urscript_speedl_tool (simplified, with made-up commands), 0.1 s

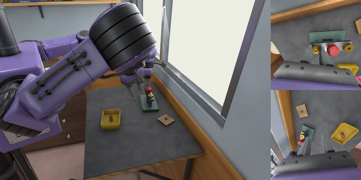R -2 378 648, 19 95 25, -79 30 -54, 38. L 63 459 852, 0 100 0, -16 0 -99, 27. Base. Camera 558, -1 50 87, 100 2 0

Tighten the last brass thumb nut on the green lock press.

right: speedl(in_tool([0.000, 0.000, 0.000, 0.00, 0.00, 0.00]), a=5)
right: rq_move(152)
left: speedl(in_tool([0.000, 0.000, 0.000, 0.00, 0.00, 0.00]), a=5)
left: rq_move(144)
set_base([0.000, 0.000, 0.00])
